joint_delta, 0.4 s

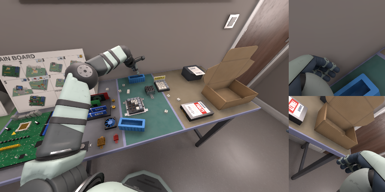R joints 170 -1 -65 120 -49 -26 -29, 366 -426 940, 0 0 -100, 100 0 0, 81, tips 13 -10 103, 18 89 104, 3 90 105, -11 90 102. L joints 120 19 43 50 43 -18 -8, 728 248 881, 18 -32 -93, -86 -52 1, 62, tips 13 -2 104, 18 -76 105, 3 -76 105, -10 -77 102. Torso joints 526. Base. Head 16 45. Camera 132 22 1261, 68 20 -71, 28 -96 0

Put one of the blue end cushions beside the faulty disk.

R500500500500500500500500 L499514505533497528511501t500500499i500499500m500500500r500500500 B500500500
